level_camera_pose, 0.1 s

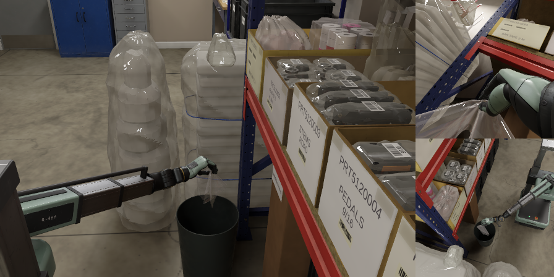R 21 900 1368, 65 64 41, 54 -77 34, 0, tips 15 38 123, 22 50 125, 4 46 125, -12 51 121. Camera 1550, 0 48 88, 100 -1 0
R505725592565564541554423534000t500500500i500500500m500500500r500500500

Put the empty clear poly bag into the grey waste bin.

R505731592565564541554423534000t501507498i499494498m500497499r500499500
